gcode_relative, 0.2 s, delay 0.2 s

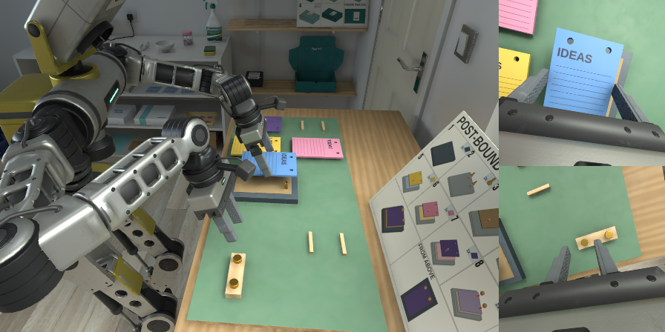R 382 -301 122, 33 -8 -94, -23 -97 0, 40. L 476 -16 77, 37 -5 -93, -14 -99 0, 104. Base. Camera 394 -793 615, 3 81 -58, 100 -5 -2

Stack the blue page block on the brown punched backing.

T2 G91 G1 X-1.2 Y-2.2 Z-3.1 A0.0 B0.0 C0.0 S94.0
